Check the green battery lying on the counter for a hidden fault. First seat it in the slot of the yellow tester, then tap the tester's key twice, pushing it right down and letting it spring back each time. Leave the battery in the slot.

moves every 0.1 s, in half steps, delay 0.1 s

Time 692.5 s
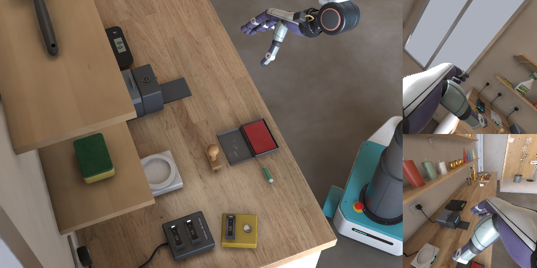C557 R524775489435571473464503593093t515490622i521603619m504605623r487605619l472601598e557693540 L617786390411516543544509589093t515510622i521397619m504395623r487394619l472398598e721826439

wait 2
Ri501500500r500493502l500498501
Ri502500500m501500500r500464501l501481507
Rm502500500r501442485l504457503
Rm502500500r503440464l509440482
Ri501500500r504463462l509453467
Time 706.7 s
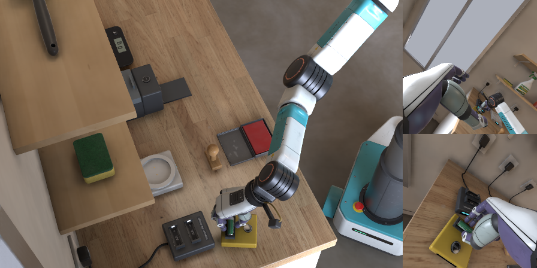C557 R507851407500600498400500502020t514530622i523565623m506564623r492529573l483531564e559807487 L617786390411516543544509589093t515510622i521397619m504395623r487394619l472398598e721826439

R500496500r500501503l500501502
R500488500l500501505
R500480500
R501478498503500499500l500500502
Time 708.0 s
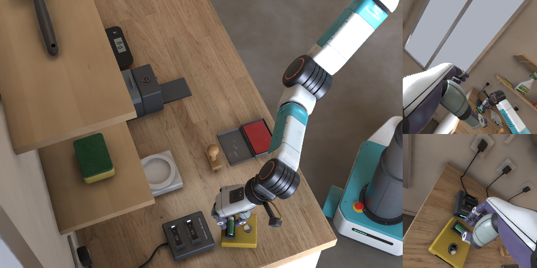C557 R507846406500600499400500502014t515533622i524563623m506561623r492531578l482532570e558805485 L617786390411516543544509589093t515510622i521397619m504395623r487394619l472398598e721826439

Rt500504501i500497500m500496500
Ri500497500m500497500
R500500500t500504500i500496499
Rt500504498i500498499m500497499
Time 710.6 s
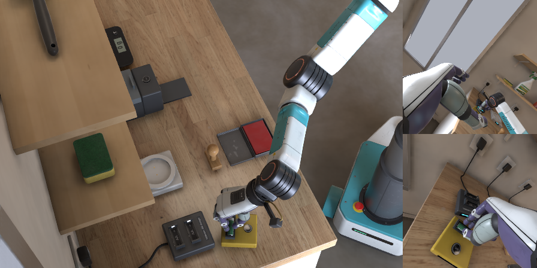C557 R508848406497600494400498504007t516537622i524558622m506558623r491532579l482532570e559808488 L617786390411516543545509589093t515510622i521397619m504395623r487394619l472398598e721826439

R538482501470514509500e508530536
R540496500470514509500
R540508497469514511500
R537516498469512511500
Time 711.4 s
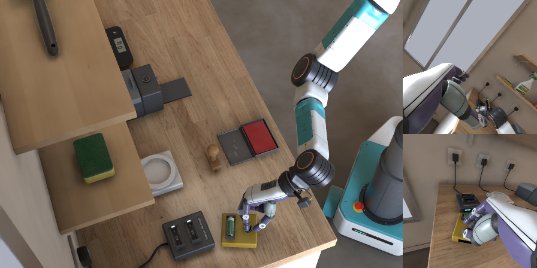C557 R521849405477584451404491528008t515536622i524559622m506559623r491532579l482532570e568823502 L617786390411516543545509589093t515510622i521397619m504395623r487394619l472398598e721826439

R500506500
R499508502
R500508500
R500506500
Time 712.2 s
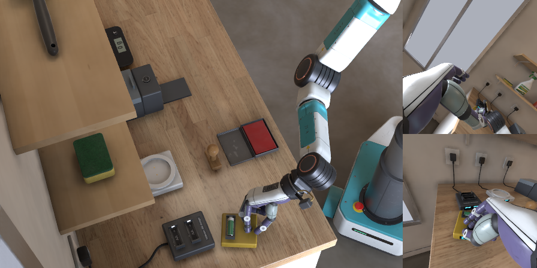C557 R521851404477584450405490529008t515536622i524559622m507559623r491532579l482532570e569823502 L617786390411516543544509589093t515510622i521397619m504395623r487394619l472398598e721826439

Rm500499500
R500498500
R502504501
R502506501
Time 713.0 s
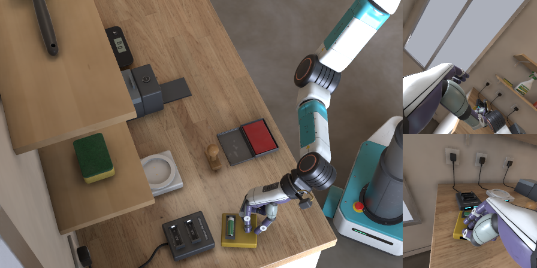C557 R521851404477584451405491529008t515536622i524559622m507558623r491532579l482532570e569823502 L617786390411516543544509589093t515510622i521397619m504395623r487394619l472398598e721826439

Rm500501500
hold
Rm499501500
hold
R499502502
R501490503e492494502
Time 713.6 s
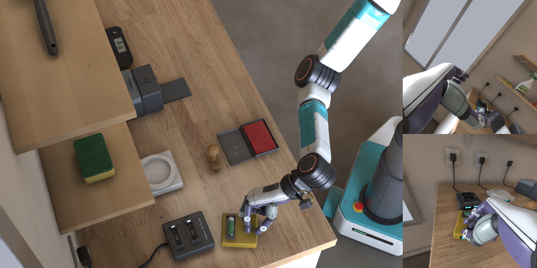C557 R521851404477584450405490529008t515536622i524559622m506559622r491532579l482532570e569824502 L617786390411516543544509589093t515510622i521397619m504395623r487394619l472398598e721826439

R501472506m500501501
R506446513m500500501
R511428524
R518426535m500499500
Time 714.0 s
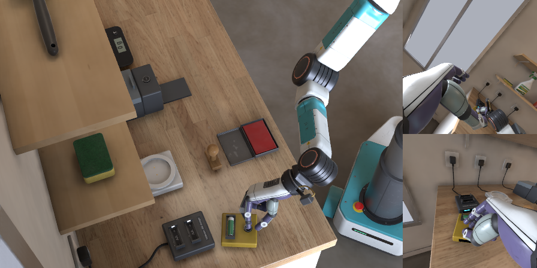C557 R522843406477584450405491529008t515536622i524559622m506559623r491532579l482532570e566822504 L617786390411516543545509589093t515510622i521397619m504395623r487394619l472398598e721826439

R520432542e483494527
R518442538e483494522
R515456529e488496514
R506476516
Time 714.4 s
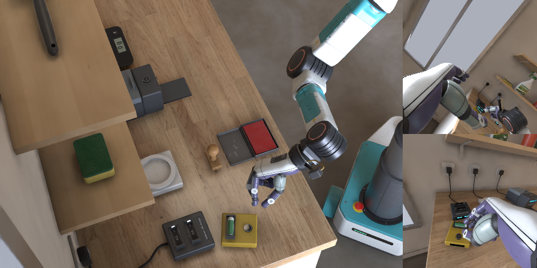C557 R526830414477584450405491529008t515536622i524559622m506558623r491532579l482532570e564822508 L617786390411516543545509589093t515510622i521397619m504395623r487394619l472398598e721826439

R501492506
hold
hold
hold
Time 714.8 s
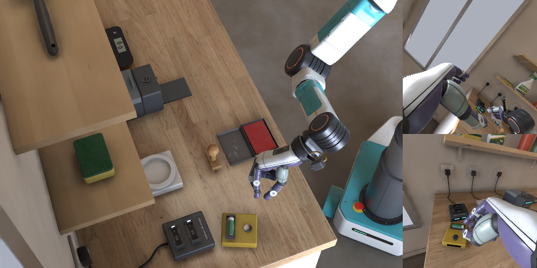C557 R527827416477584451405491529008t515536622i524559622m506558623r491532579l482532570e563821509 L617786390411516543544509589093t515510622i521397619m504395623r487394619l472398598e721826439

hold
hold
hold
hold
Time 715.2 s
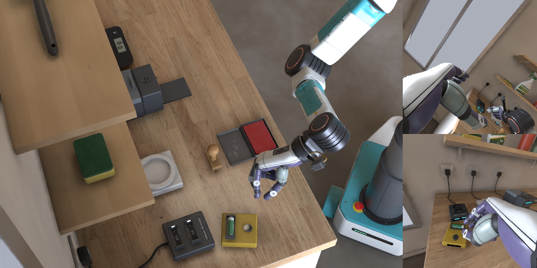C557 R527827416477584451405491529008t515536622i524559622m506558623r491532579l482532570e563821509 L617786390411516543544509589093t515510622i521397619m504395623r487394619l472398598e721826439

hold
hold
hold
hold
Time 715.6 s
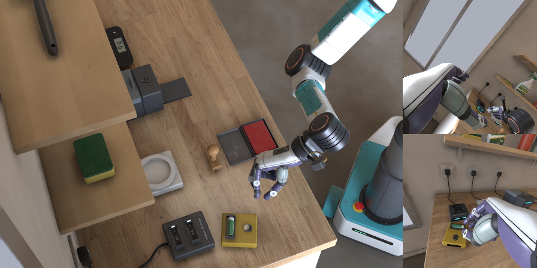C557 R527827416477584451405491529008t515536622i524559622m506558623r491532579l482532570e563821509 L617786390411516543544509589093t515510622i521397619m504395623r487394619l472398598e721826439

done
